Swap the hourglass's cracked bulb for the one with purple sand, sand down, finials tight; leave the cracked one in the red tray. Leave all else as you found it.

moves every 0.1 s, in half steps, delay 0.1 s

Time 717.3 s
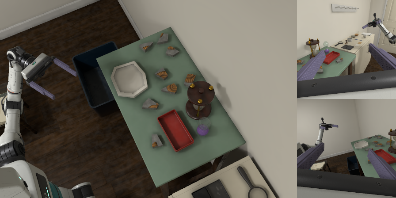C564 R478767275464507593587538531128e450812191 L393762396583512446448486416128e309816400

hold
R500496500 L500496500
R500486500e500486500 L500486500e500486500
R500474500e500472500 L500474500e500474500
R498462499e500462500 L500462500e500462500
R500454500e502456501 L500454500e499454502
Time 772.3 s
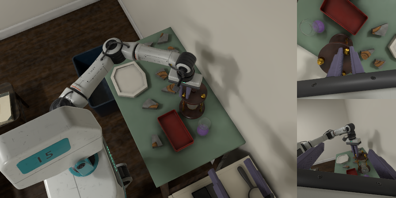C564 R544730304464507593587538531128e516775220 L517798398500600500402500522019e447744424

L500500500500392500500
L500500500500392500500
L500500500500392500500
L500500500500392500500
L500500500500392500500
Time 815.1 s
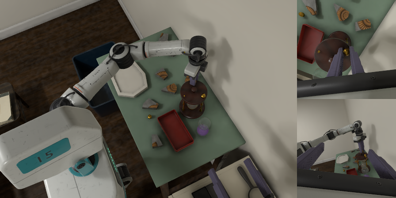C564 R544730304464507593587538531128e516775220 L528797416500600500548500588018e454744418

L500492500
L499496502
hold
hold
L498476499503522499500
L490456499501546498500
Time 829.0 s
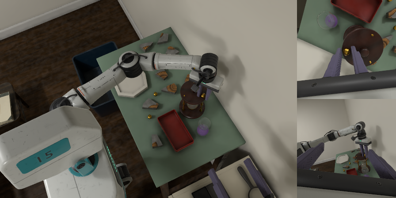C564 R544730304464507593587538531128e516775220 L537799397500600500419500558027e464744407

L500500500500590500500
L500500500500542500500
L500500500502510501500
hold
hold
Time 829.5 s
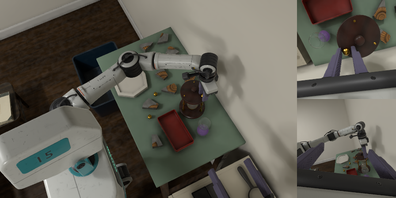C564 R544730304464507593587538531128e516775220 L537799397501600500469500595027e464744407

L500500500500500500473
hold
hold
hold
hold
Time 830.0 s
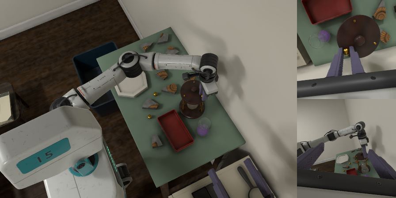C564 R544730304464507593587538531128e516775220 L537799397500600501469500595018e464744407

hold
L500500500500472500500
L500500500500426500500
L500500500498394499500
L500500500498384499500
L500500500500384500500
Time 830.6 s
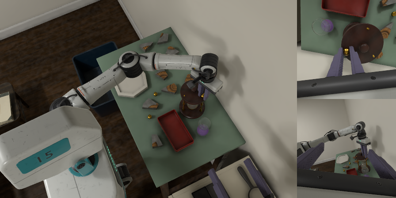C564 R544730304464507593587538531128e516775220 L537799397500600501415500552018e464744407

L500500500500384500500
L500500500500384500500
L500500500500384500500
L500500500500384500500
L500500500500382500500
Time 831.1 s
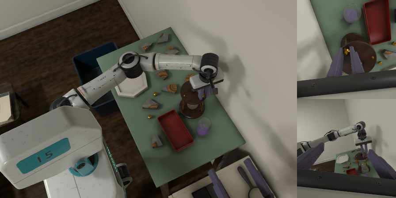C564 R544730304464507593587538531128e516775220 L537799397499600500415500447018e464744406

L500500500500382500500
L500500500500384500500
L500500500500384500500
L500500500500384500500
L500500500500384500500
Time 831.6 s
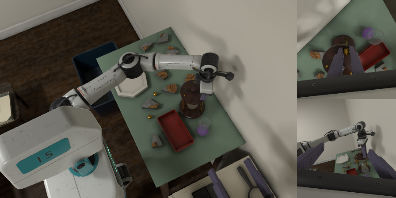C564 R544730304464507593587538531128e516775220 L537799397499600500500500400018e464744406

L500500500500384500500
L500500500500382500500
L500500500500382500500
L500500500500384500500
L500500500500384500500
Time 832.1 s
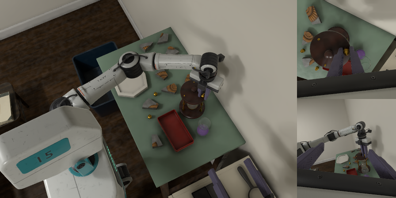C564 R544730304464507593587538531128e516775220 L537799397500600499590500456018e464744407

L500500500500384500500
L500500500500384500500
L500500500500382500500
L500500500500382500500
L500500500500410500500
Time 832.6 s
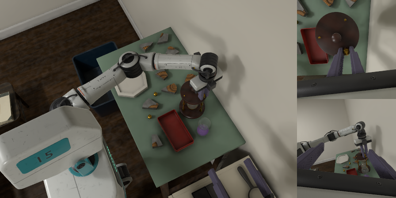C564 R544730304464507593587538531128e516775220 L537799397501600500579500562018e464745407

L500500500500458500500
hold
hold
L500500500500500500510
L500500500500500500509
hold
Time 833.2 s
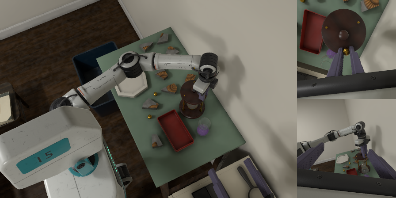C564 R544730304464507593587538531128e516775220 L537799397501600500557500582018e464745407

hold
L500500500500508500500
L500500500500550500500
L500500500500594500500
L500500500500612500500
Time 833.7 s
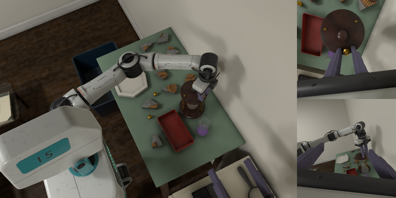C564 R544730304464507593587538531128e516775220 L537799397501600500570500572027e464745407

L500500500500616500500
L500500500502618501500
L500500500500618500500
L500500500500616500500
L499500502501616498500
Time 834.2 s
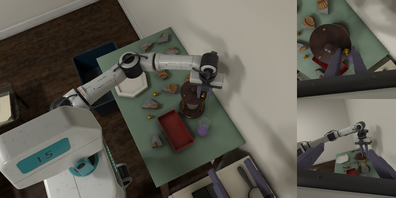C564 R544730304464507593587538531128e516775220 L537799397500600499592500460027e464744407

L500498500500616500500
L500498500500616500500
L500500500500616500500
L499500502500616500500
L500500500500616500500
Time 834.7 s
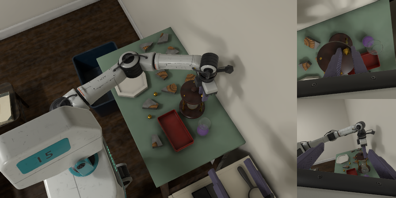C564 R544730304464507593587538531128e516775220 L537799397500600500515500401027e464744407

L500500500500616500500
L500500500500618500500
L500500500500618500500
L500500500499616502500
L500500500499616502500
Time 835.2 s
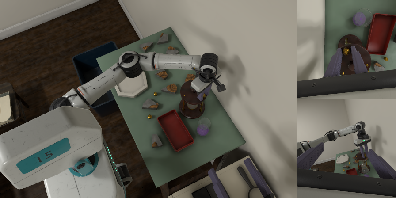C564 R544730304464507593587538531128e516775220 L537799397500600500418500443027e464744407

L501500498500616500500
L500500500500616500500
L500500500500616500500
L500500500500616500500
L500500500500616500500
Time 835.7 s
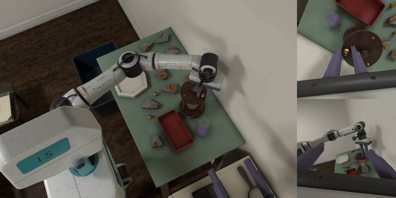C564 R544730304464507593587538531128e516775220 L537799397500600500413500548027e464743407

L500500500500608500500
L500500500500568500500
hold
hold
L500500500500500500500
